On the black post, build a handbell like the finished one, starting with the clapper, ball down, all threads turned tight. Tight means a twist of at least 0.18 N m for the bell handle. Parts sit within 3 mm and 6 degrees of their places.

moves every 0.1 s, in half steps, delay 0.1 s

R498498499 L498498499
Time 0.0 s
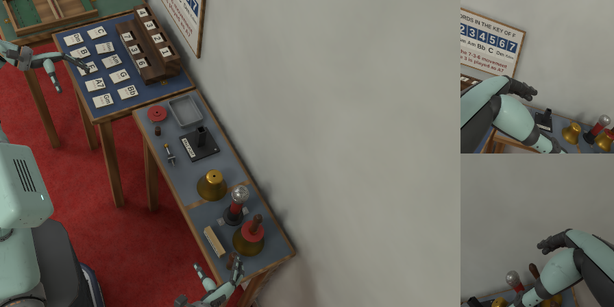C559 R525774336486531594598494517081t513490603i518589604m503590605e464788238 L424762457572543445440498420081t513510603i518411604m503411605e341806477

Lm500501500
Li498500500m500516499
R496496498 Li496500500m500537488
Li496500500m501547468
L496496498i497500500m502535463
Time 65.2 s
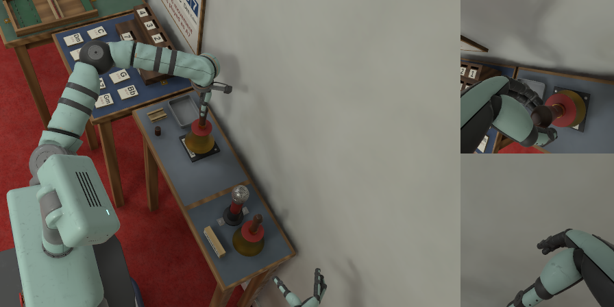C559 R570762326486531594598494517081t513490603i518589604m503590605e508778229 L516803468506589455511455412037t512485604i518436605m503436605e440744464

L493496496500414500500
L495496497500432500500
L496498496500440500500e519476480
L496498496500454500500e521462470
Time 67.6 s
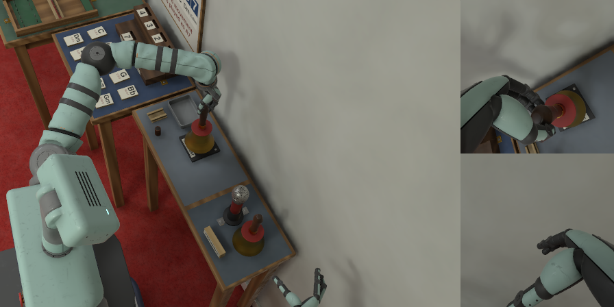C559 R570762326486531594598494517081t513490603i518589604m503590605e508778229 L517803468461589476425454452026t513480604i518440605m503442605e441749465

L500498491498616499500
L498498490498616499500
L495498491500618500500
L494498490500618500500
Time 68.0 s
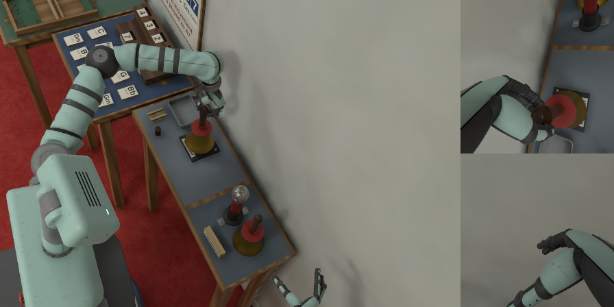C559 R570762326486531594598494517081t513490603i518589604m503590605e508778229 L517803468457589515416455529026t513480604i518440605m503443604e443754466

L494496490499616502500e522514495
L492496494501616503500t501488497e521510495
L491498496500616500500t501489498
L488498496500616500500
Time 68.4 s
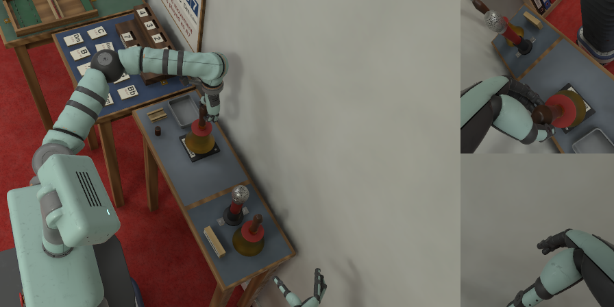C559 R570762326486531594598494517081t513490603i518589604m503590605e508778229 L517803467485589543470455584026t513480604i518440605m503443604e446757466

L487498498502616501500
L489498499501618503500
L490498502501616503500
L491498505500616500500i499508499
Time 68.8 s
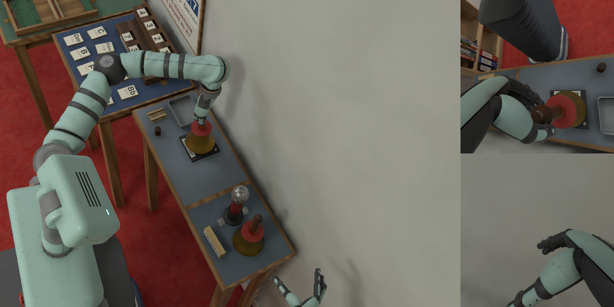C559 R570762326486531594598494517081t513490603i518589604m503590605e508778229 L516803467524589539547455576026t513480605i518440605m503443604e447760467

L490498506500616500500t500490498m501502500
L492498507500616500500
L496498509500614500500t500491498i500507498
L497498510502614501500t500492498i500506498m500501500e494512504
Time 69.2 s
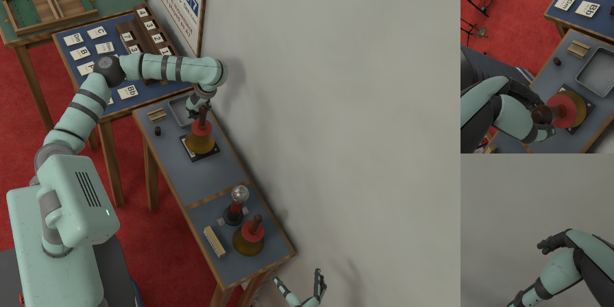C559 R570762326486531594598494517081t513490603i518589604m503590605e508778229 L515803467544589510587455521026t513480605i518440606m504443605e446763468

L498498508502616501500t500493499e491512505
L499498506500612500500t500492498e497524505
L500498504500572500500t500490498i500507499
L499496502501526498500m500502500
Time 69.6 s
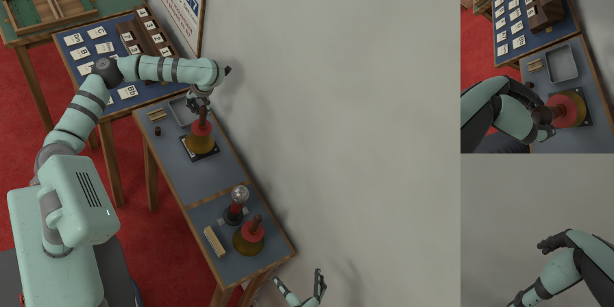C559 R570762326486531594598494517081t513490603i518589604m503590605e509778229 L515803468536589474573455448027t513481605i518440605m504443605e444768469

Lt500489497m500502499
Li499508498
L498498499500498500500t500492498i499506498m500502499
L496498498498488499500t500497500i500502500m500501500
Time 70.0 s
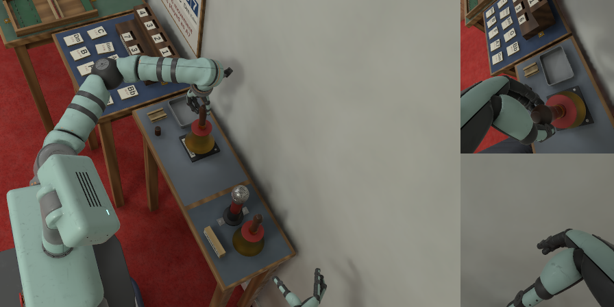C559 R570762326486531594598494517081t513490603i518589604m503590605e509778229 L516803468536589473572455447026t512480604i517440605m503442605e444768469

L496496498498474499500t500501500i501499500m500499500
L496496496498440499500t501501500i501498500
L495498493500404500500t501501500i500498500m500497500
L497498492500388500500t501502500i500497500m500497500
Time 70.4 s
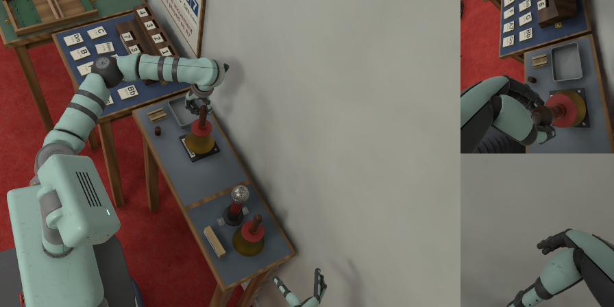C559 R570762326486531594598494517081t513490603i518589604m503590605e509778229 L515803467545589491588455483030t512483605i518438605m503441605e445764468

L499496493500386500500t501503500i500497500m500496500
L499496493500386500500t501503500i500498500
L501496494500386500500m500497500
L503498495500386500500t500501500
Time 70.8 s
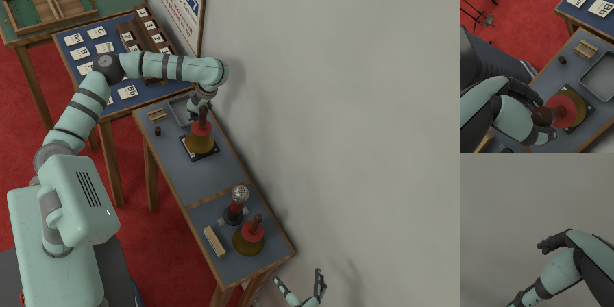C559 R570762326486531594598494517081t513490603i518589604m503590605e508778229 L516803467535589529569455557037t513486605i518436605m503437605e446759467

L504498496500386500500
L506496496500386500500
L505496498498386499500
L504498500498386499500
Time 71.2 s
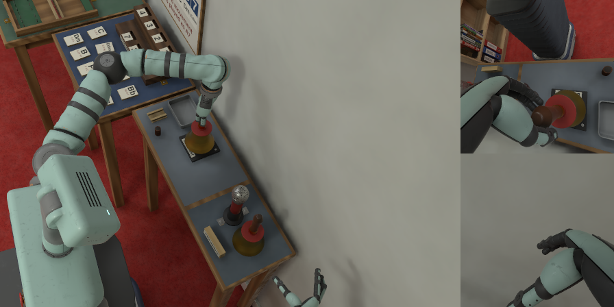C559 R570762326486531594598494517081t513490603i518589604m503590605e508778229 L516803467500589545500455589037t513486605i518436605m503436605e447757466

L504498502500386500500e497484496
L504496504500386500500
L502496505501386498500
L501498507500388500500
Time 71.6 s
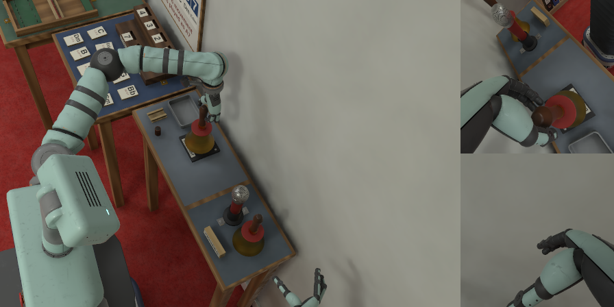C559 R570762326486531594598494517081t513490603i518589604m503590605e508778229 L517803468465589529431454557037t513486605i518436605m503436605e445753466

L501498507500388500500
L499498506500386500500e489478495
L496496507500386500500
L495496506501386498500
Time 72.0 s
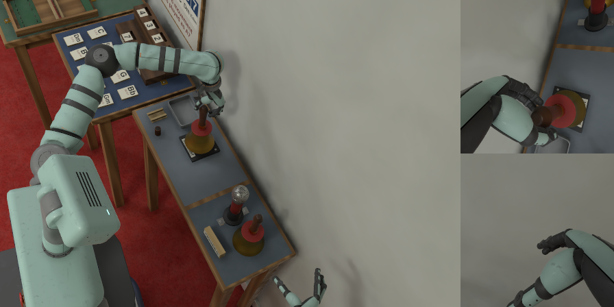C559 R570762326486531594598494517081t513490603i518589604m503590605e509778229 L517803468455589492413454484037t513486605i518436605m503436605e442749465

L493496505501384498500
L491496505500386500500
L491498505500386500500e504472487
L492498503500386500500
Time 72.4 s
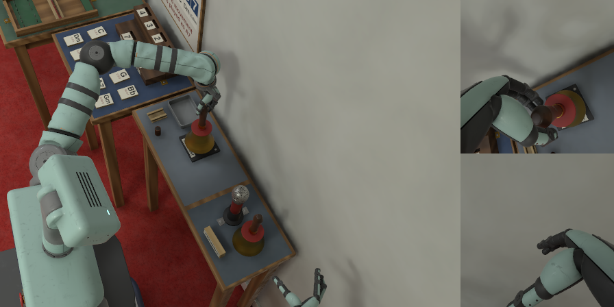C559 R570762326486531594598494517081t513490603i518589604m503590605e509778229 L516803468473589463448454428037t513486605i518436605m503436605e440746464

L491496500500386500500
L490498497500384500500e512484488
L490496497500384500500e515486487
L490496497500386500500
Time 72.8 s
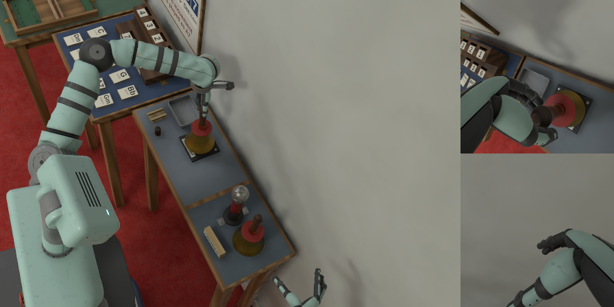C559 R570762326486531594598494517081t513490603i518589604m503590605e508778229 L516803468517589457532454417037t513486605i518436605m503436605e441739461

L491498496501392503500
L496496496501428503500
hold
L497498501500496500500
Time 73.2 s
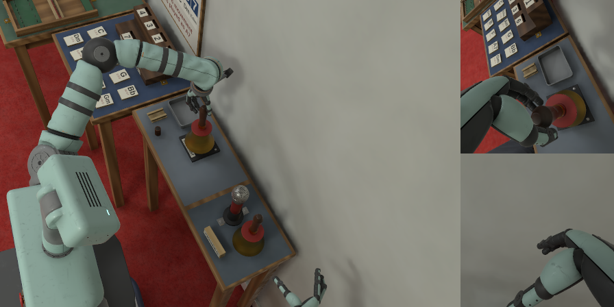C559 R570762326486531594598494517081t513490603i518589604m503590605e509778229 L516803468535589472570455445037t513486605i518436605m503436605e444736458

hold
Lt500497500i499502500m500502500
L496496498501506498500t500494500i499505500m500505500
L496496500501512498500
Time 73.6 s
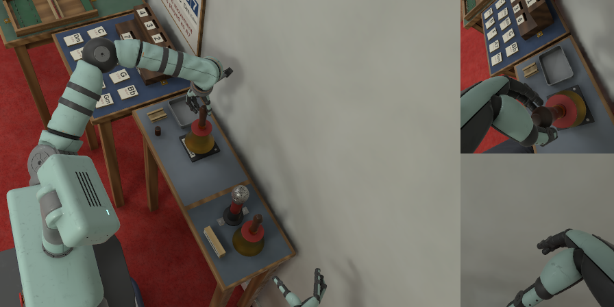C559 R570762326486531594598494517081t513490603i518589604m503590605e508778229 L515803468535589471569454444033t513484605i518438605m503438605e444736458

L497496501500520500500t500495500i500505500m500505500
L499498502500528500500t500496499i500501500m500499500
L501498503500546500500t500490498i500505499m500500499
L501498503500566500500t500487497i500507498m500501499
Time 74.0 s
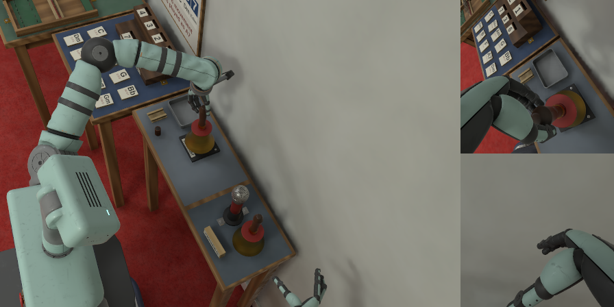C559 R570762326486531594598494517081t513490603i518589604m503590605e508778229 L516803468527589464554455429028t513481604i517440605m503440605e443738459

L503498504501588498500t500489497
L503498504501606498500t500489497i500508498m500502500
L504498502500614500500t500488497i500509498
L504498500500616500500t500487497m500503499
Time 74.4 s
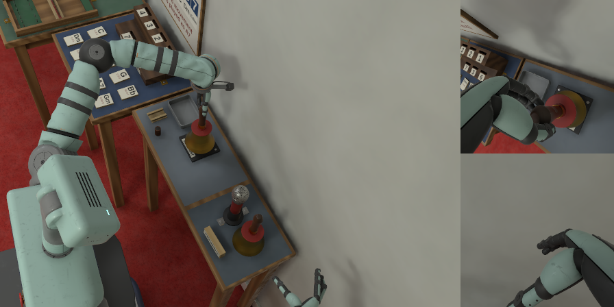C559 R570762326486531594598494517081t513490603i518589604m503590605e508778229 L516803468500589455500455411027t514480604i518440605m503441605e441742462

L505498498498616499500t500485497i500511498m500505499e505522509
L504498496498616499500t500485496
L504498493498618499500
L502498492500616500500
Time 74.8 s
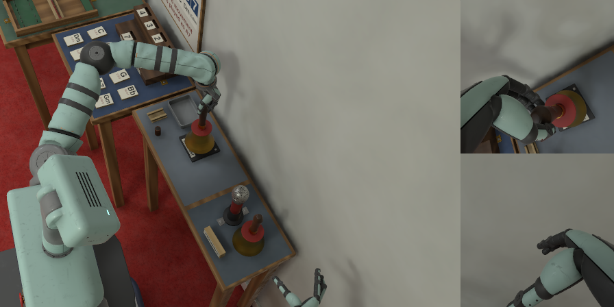C559 R570762326486531594598494517081t513490603i518589604m503590605e509778229 L516803468462589476425455452026t514480604i518441605m503441605e441748465

L500498491500616500500
L499498493500616500500
L497498492500618500500e516516499
L495498493500618500500
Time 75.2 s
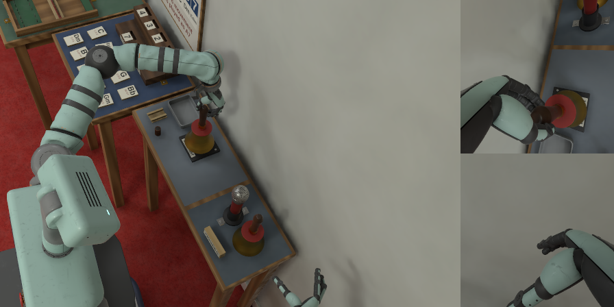C559 R570762326486531594598494517081t513490603i518589604m503590605e508778229 L517803468458589515415455529026t514480604i518441605m503441605e443753466

L493498492500616500500
L492498494499616502500
L491498496501616503500
L490498497502618501500
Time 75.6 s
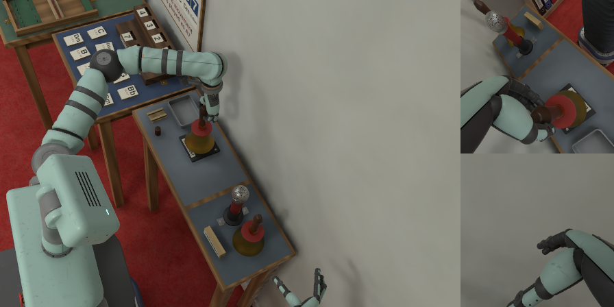C559 R570762326486531594598494517081t513490603i518589604m503590605e508778229 L516803467485589543469455584026t513480604i518441605m503441605e446757466

L489498499500618500500
L488498501502616501500e507508499
L490498502502616501500
L492498503502616501500
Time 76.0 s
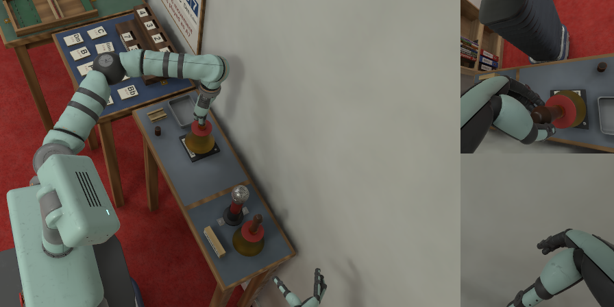C559 R570762326486531594598494517081t513490603i518589604m503590605e509778229 L516803467524589538547455576026t513480604i518441605m503442605e447759467

L491498505502616501500
L492498507500616500500
L494498508500614500500
L496498507503616499500
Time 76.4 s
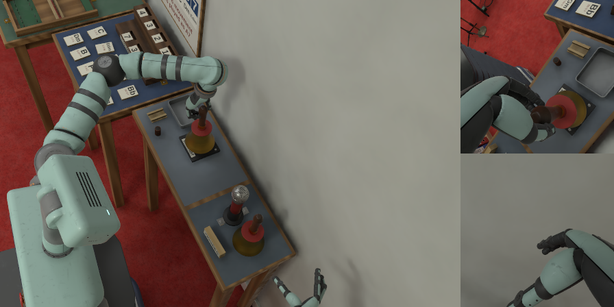C559 R570762326486531594598494517081t513490603i518589604m503590605e508778229 L515803468545589505588455512026t513480604i518441605m503442605e445763468

L498498508501616498500t500486496i499510497m501504498e493516505
L501498507500610500500
L500498504501572498500
L497498501501526498500
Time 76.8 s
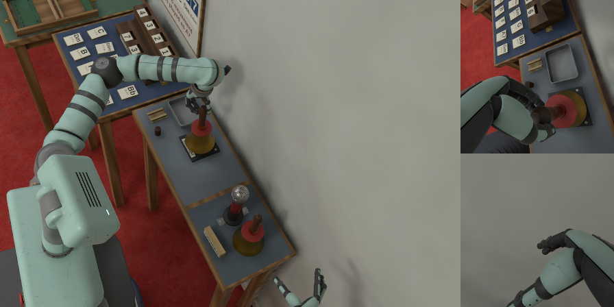C559 R570762326486531594598494517081t513490603i518589604m503590605e508778229 L515803468537589473572454448026t513480604i518441605m503442604e444767469

hold
Lt500484496
L498496499500498500500t500487497i499508498m500503499
L498496499500488500500t500495499i500503499m500501499
L496498498500474500500t500501500i500499500m500499500
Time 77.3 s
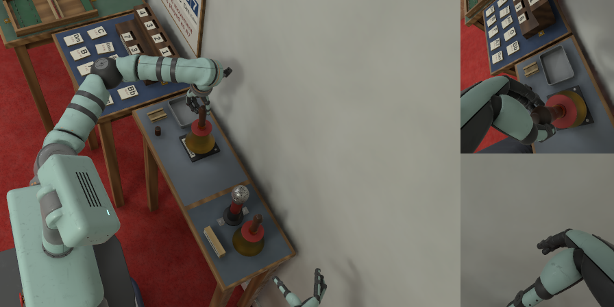C559 R570762326486531594598494517081t513490603i518589604m503590605e508778229 L515803468536589473572455447026t513480604i518441605m503442604e444767469

L496498496500440500500t501501500m500499500
L495496493500406500500t501502500i500498500m500498500
L495496491500390500500t501502500i500498500m500497500
L499498493498386499500t501502500i500497500
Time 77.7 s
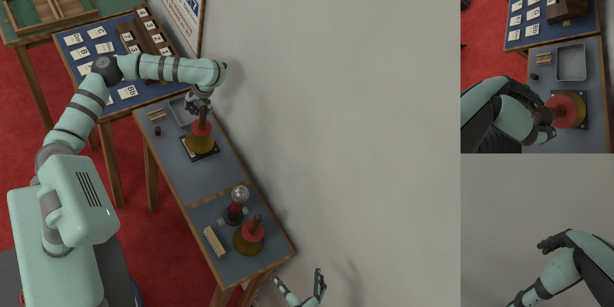C559 R570762326486531594598494517081t513490603i518589604m503590605e508778229 L515803468545589496589455492031t513484604i518439605m503440604e445762468

L501498494501384498500i500498500
L502496492500384500500i500499500
L504496493498386499500t500501500m500499501
L504496496500386500500i500499500m500498501
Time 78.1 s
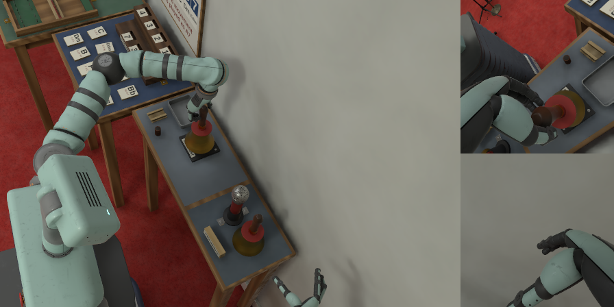C559 R570762326486531594598494517081t513490603i518589604m503590605e508778229 L516803467532589533562455564035t513485604i518437605m503438604e447758466

L504498497500388500500
L505498498498388499500
L504498500500386500500
L504496502500386500500e497484496
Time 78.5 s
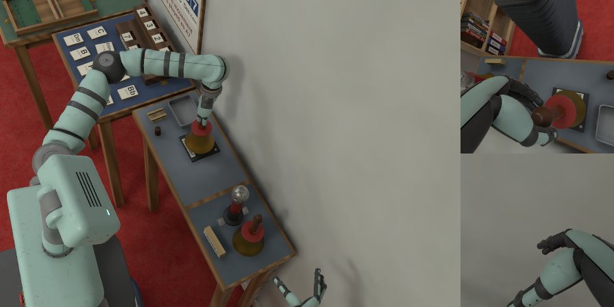C559 R570762326486531594598494517081t513490603i518589604m503590605e508778229 L516803467495589545491455589036t513485604i518436605m503437605e446756466

L504496504501386498500
L504496506501386498500
L502496505498386499500
L499498506498386499500e490482497
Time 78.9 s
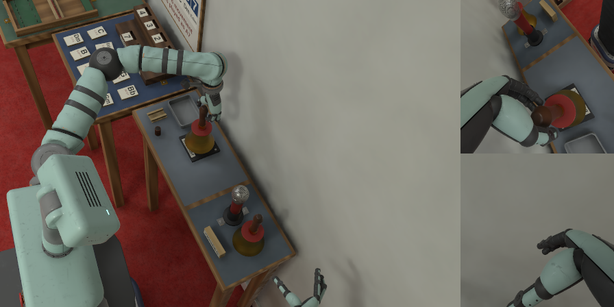C559 R570762326486531594598494517081t513490603i518589604m503590605e508778229 L517803468462589525426454549036t513485604i518436605m503436605e444753465

L498498508501386498500
L496496507501386498500
L495496506500386500500
L493496505500386500500e498474490
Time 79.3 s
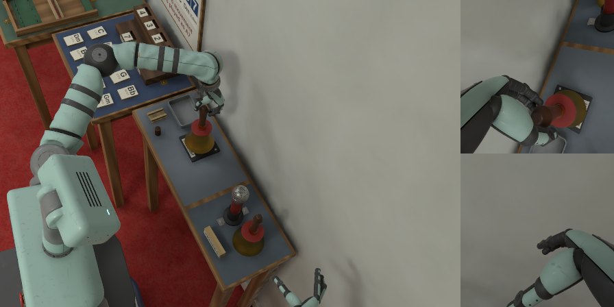C559 R570762326486531594598494517081t513490603i518589604m503590605e509778229 L516803468456589487415455474036t513485604i518436605m503436605e441748465

L493496505500386500500e499472488
L492496503500386500500e502474487
L490498502501386498500
L490498502501384498500
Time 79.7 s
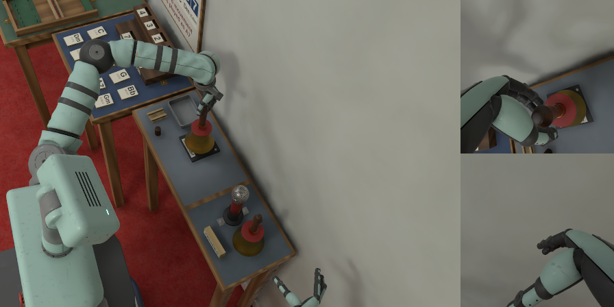C559 R570761326486531594598494517081t513490603i518589604m503590605e508778229 L516803468477589460456454423036t513485604i518436605m503436605e440743463

L491496500500384500500e512486488
L491496496500386500500
L491498496500386500500
L491498496500390500500
